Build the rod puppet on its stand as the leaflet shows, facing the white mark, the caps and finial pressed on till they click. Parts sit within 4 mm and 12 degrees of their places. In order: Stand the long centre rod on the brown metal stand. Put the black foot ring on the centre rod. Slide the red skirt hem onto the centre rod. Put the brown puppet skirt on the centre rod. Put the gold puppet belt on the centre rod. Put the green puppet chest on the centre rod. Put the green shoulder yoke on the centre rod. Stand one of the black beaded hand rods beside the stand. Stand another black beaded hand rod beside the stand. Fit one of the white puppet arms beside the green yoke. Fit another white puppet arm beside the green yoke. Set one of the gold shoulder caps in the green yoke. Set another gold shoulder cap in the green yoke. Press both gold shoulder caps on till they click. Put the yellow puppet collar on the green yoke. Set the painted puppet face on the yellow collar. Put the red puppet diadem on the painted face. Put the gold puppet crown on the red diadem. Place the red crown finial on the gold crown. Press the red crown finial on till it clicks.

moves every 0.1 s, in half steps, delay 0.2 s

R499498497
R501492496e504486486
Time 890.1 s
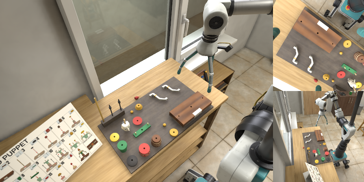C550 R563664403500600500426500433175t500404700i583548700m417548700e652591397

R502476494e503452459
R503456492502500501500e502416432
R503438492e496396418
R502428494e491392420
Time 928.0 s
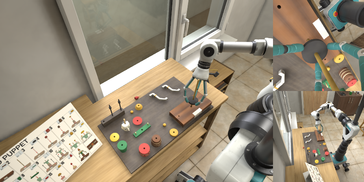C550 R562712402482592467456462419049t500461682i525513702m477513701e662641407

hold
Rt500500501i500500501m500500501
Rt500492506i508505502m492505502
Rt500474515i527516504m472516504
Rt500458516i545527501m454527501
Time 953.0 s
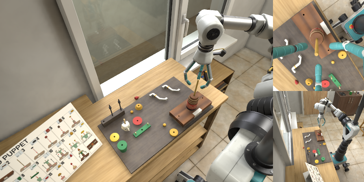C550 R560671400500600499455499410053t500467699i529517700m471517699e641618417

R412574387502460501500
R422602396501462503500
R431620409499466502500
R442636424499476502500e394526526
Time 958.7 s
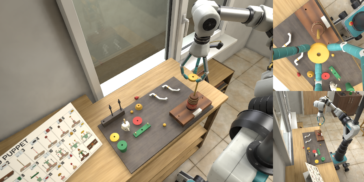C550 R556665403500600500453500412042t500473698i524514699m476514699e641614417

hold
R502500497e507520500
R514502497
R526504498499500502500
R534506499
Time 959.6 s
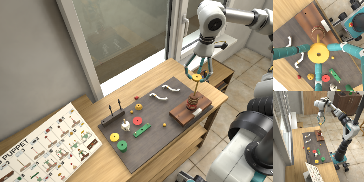C550 R562667404499600498453498412042t500473698i524514699m476514699e647620415

R504512498
R501514496
R499518497
R499524497
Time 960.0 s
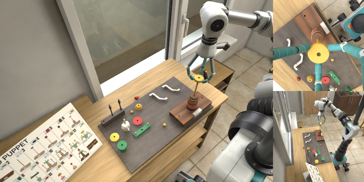C550 R563669404499600498453498412042t500473698i524514699m476514699e648622415

R499534497
R499546497
R499560497
R499580497
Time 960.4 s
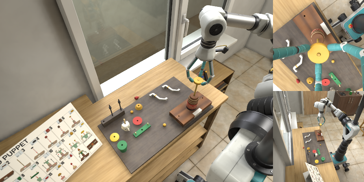C550 R563674404499600498453498412042t500473698i524514699m476514699e649624415

R499596497502500501500
R499602497
R501594496e520528492
R501574496
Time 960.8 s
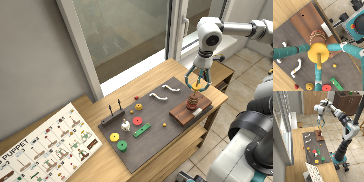C550 R563686404499600498453498412042t500473698i524514699m476514699e650627415

R501554496
R499532497
hold
hold
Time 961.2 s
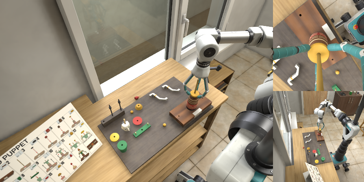C550 R563699404499600498453498412042t500473698i524514699m476514699e652631414

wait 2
Rt500506499i489495497m511495497
Rt500500499i500500501m500500501
Rt500499500i501500500m499500500
Rt500499500i501501500m499501500
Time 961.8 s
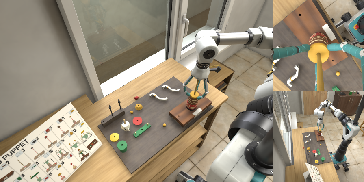C550 R563700404499600498453498412043t500473698i524514699m476514699e652631414

Rt500498500i501501499m499501499
Rt500498500i502501500m498501500
Rt500497500i502501500m498501500
Ri503501500m498501500
Rt500498501m498501500
Rt500498501
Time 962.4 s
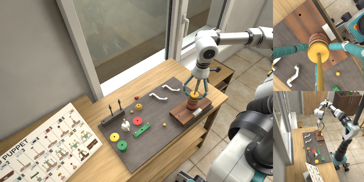C550 R563700404499600498453498412052t500468698i529517699m472516699e652631414

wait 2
R499484497t500499500
R501462496
R499430497
R499398497
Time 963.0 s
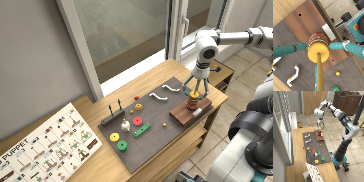C550 R563698404499600498453498412055t500466699i529517699m471517699e652631414

R494370494
R484350487e470446506
R455366470500498500500e445428514
R415410447501494498500
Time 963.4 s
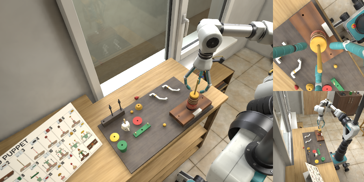C550 R563680404498600499453498412055t500466699i529517699m471517699e649626415

R381468429501488498500
R364518420501486498500
R359550417500484500500
R361568416499484502500e345472525
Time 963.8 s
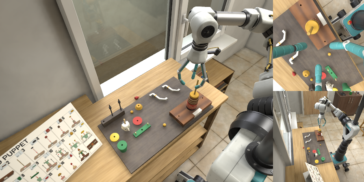C550 R547671395500600499457499410055t500466699i529517699m471517699e631612420

R364576415499484502500e341478515
R364578415499484502500
R363578417501484503500
R363580417501484503500
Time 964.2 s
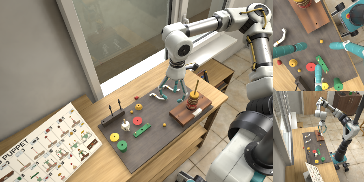C550 R525682382501600499465499406055t500466699i529517699m471517699e603607423

R363580417501484503500
R365580418501484503500
R365578418501484503500
R365578418501484503500e346536447
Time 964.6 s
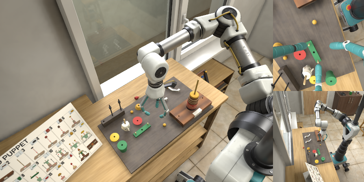C550 R503695369501600499473500404055t500466699i529517699m471517699e575609420

R366578419501484503500
R371576423501484503500
R383572430501486503500
R399566439501490503500
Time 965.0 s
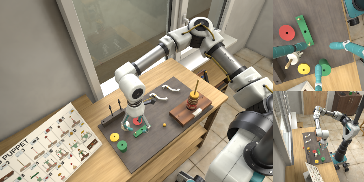C550 R482707357501600500482500402055t500466699i529517699m471517699e550615410

R419556452
R440546463
R462532475
hold
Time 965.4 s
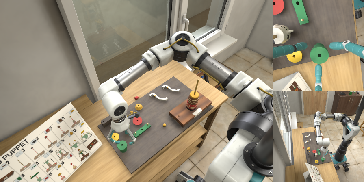C550 R468717349501600500486500401055t500466699i529517699m471517699e536622401

R493508493
hold
R499500497
hold
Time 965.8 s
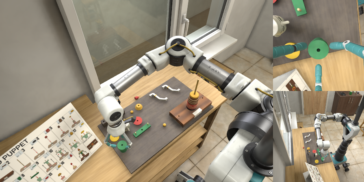C550 R465720347500600500486500401055t500466699i529517699m471517699e533624399

R499500497
R499514497
R499530497
R499538497
R501536498
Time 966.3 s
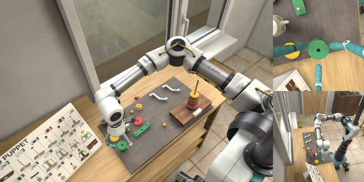C550 R465722347500600500486500401055t500466699i529517699m471517699e533625399

hold
hold
R499502497
hold
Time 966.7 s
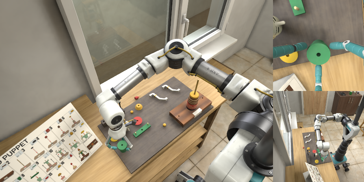C550 R465726347500600500486500401055t500466699i529517699m471517699e532628399

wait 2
Rt500505500i496498500m504498500
Rt500510500m508495500
Rt500504500i496498500m504498500
Ri496498499
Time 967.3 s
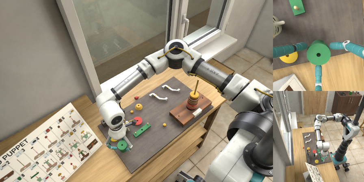C550 R465726347500600500486500401050t500469699i528516699m473516699e532628399

Rt500508498i488493497m510494497
Rt500515496i481488494m518489494
Rt500517495i479487493m521488493
hold
